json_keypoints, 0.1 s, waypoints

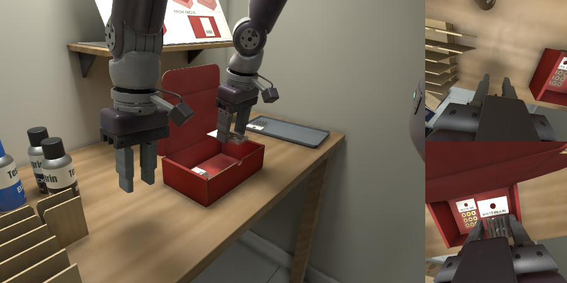R 485 -25 103, 16 -2 -99, -1 -100 2, 57. L 473 248 103, 0 10 -99, 0 -99 -10, 31. Base. Camera 129 446 347, 60 -68 -41, -75 -67 2
{"right": {"points": [465.6, -22.4, 221.6, 485.2, 13.4, 102.3, 484.6, -64.0, 104.1]}, "left": {"points": [473.3, 235.3, 222.4, 473.1, 222.4, 100.4, 473.4, 273.0, 105.7]}, "base": [0.0, 0.0, 0.000]}

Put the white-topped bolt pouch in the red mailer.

{"right": {"points": [467.1, -16.9, 220.6, 486.4, 18.4, 101.5, 487.0, -56.5, 103.0]}, "left": {"points": [472.9, 234.3, 222.4, 473.1, 222.3, 100.4, 473.3, 272.9, 106.0]}, "base": [0.0, 0.2, 0.001]}
